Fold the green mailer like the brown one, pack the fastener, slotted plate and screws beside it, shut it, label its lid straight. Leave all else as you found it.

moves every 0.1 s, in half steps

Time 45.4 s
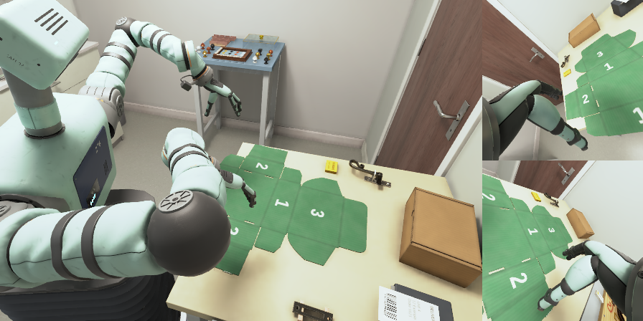C539 R493631371500600500600500506080t513490603i518589604m503590605e483565299 L485613448500600500400500495081t513510603i518411604m503410605e407567498

R497498497 L496496498
B499503498
B498510493
B496521486
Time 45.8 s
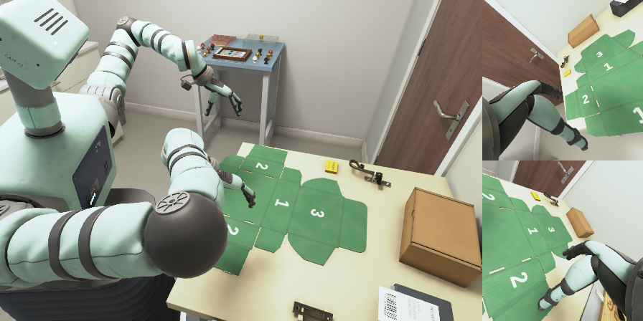C539 R492632370500600500600500505080t513490603i518589604m503590605e481565300 L485613448500600500400500495081t513510603i518411604m503410605e407567500

B494531479
R496496511 B493540473
L496500511 B492548468
B491555463
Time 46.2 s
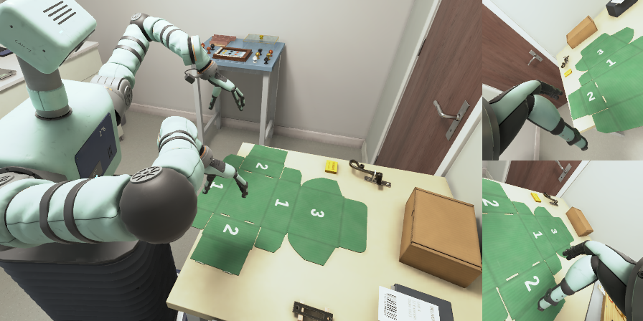C539 R488631381500600500600500495080t513490603i518589604m503590605e472565310 L488613460500600500400500505081t513510603i518411604m503410605e414567515

B490560459
B490564457
B490566456
B490565456
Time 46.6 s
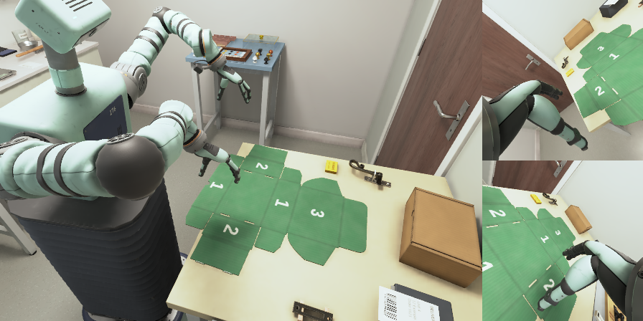C539 R483631397500600500598500482080t513490603i518589604m503590605e459565327 L494613474500600500402500518081t513510603i518411604m503410605e428566538

B490564457
B490560459
B491555463
B492549467
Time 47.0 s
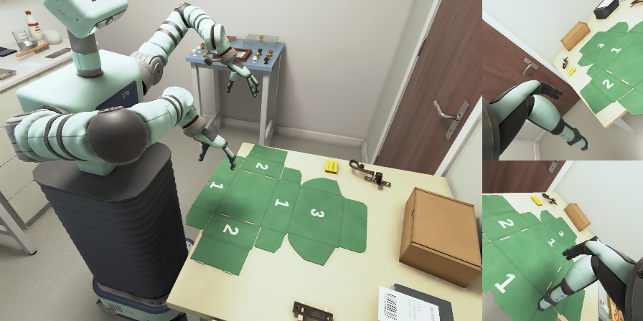C539 R481631410500600500596500472080t513490603i518589604m503590605e448565345 L500613486500600500404500528081t513510603i518411604m503410605e444566559

B493541472
B494532478
B496522485
B498511492
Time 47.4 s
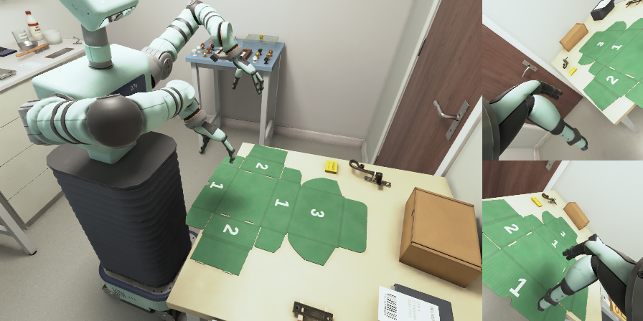C539 R481631419500600500594500465080t513490603i518589604m503590605e443565356 L505614493500600500406500535081t513510603i518411604m503410605e454565569

hold
hold
hold
R498496504
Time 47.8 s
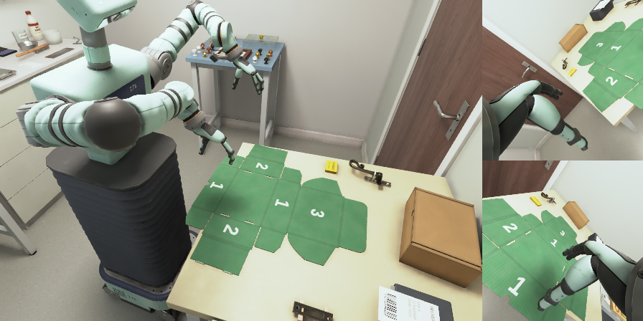C539 R481632417500600500594500465080t513490603i518589604m503590605e442565356 L505613492500600500407500536081t513510603i518411604m503410605e454566570

hold
hold
hold
hold
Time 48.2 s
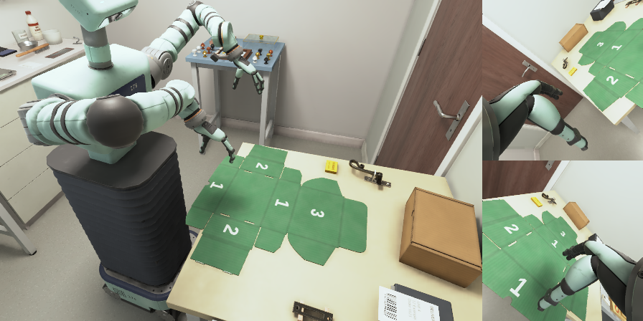C539 R481631418500600500594500465080t513490603i518589604m503590605e443565357 L505613493500600500407500535081t513510603i518411604m503410605e454567570

hold
hold
Lm500501500
Li498500500m500513500
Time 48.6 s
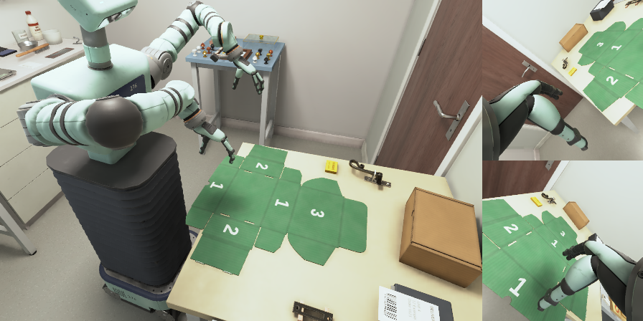C539 R481631418500600500594500465080t513490603i518589604m503590605e443565357 L505613492500600500407500535081t513510603i518411604m503411605e454567570

Li497500500m500540488
Li496500500m501546471
Li497500500m502535461
Lm502515469
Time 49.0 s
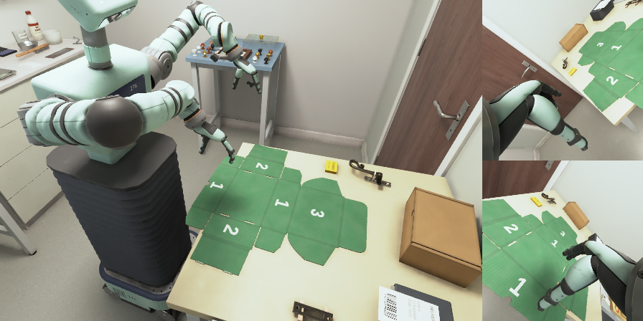C539 R481631418500600500594500465080t513490603i518589604m503590605e443565357 L505613492500600500407500535063t513510603i514411604m504459578e454567570

Li499500500
hold
hold
Rm500499500
Ri498500500m500487500
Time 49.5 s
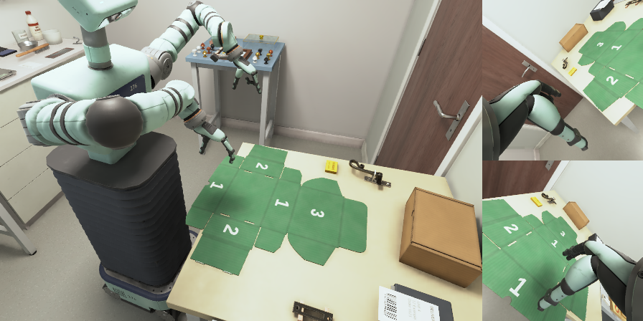C539 R481631418500600500594500465080t513490603i518589604m503589605e443565357 L505613492500600500407500535061t513510603i513411604m505463563e454567570

Ri497500500m500460488
Ri496500500m501454471
Ri497500500m502465461
Rm502485469
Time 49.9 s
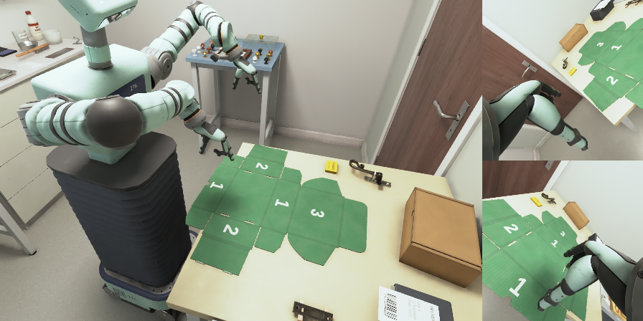C539 R481631418500600500594500465062t513490603i514589604m505539572e443565357 L505613492500600500407500535061t513510603i513411604m505463563e454567570

Ri499500500
hold
hold
R497498500
R493500504505502503500
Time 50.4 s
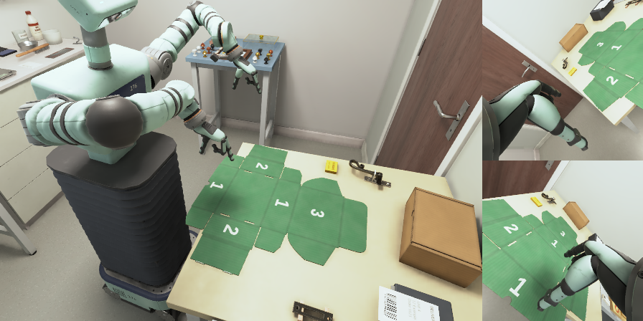C539 R481631418500600500594500465061t513490603i513589604m505537563e443565357 L505613492500600500407500535061t513510603i513411604m505463563e454567570

R485506510512504508500e499510493
R479512518522506513500e499512490
R471516527531508518500e497520484
R461516538540514526500e496524480
